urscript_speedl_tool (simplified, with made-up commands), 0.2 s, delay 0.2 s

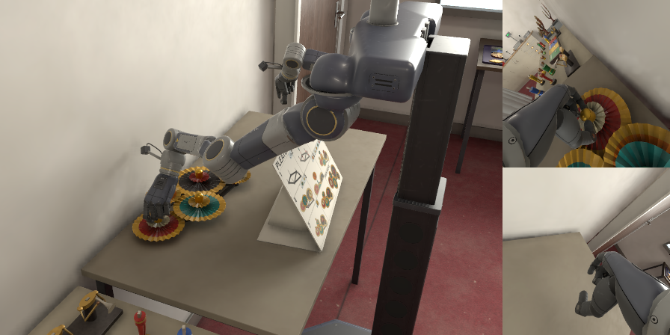R 112 734 1743, 0 100 -1, -16 1 99, 22, tips 17 21 106, 17 73 107, 7 43 74, -10 40 66, -21 39 60. L -275 888 1222, 1 100 0, 43 -1 90, 13, tips 17 -27 107, 18 -67 107, 6 -43 74, -10 -40 66, -21 -39 59. Base. Camera 1735, 0 50 86, 100 0 0

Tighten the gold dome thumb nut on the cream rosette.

right: speedl(in_tool([0.000, 0.000, 0.000, 0.00, 0.00, 0.00]), a=5)
right: rq_move(196)
right: set_thumb([0.000, 0.000, 0.000])
right: set_index([0.000, 0.000, 0.000])
right: set_middle([0.000, 0.000, 0.000])
right: set_ring([0.000, 0.000, 0.000])
right: set_little([0.000, 0.000, 0.000])
left: speedl(in_tool([0.006, -0.008, 0.000, 0.02, 0.01, 1.23]), a=5)
left: rq_move(255)
left: set_thumb([0.003, -0.055, -0.017])
left: set_index([0.006, 0.031, -0.020])
left: set_middle([0.000, 0.000, -0.011])
left: set_ring([0.000, 0.000, -0.009])
left: set_little([-0.004, -0.004, -0.007])
set_base([0.000, 0.000, 0.00])
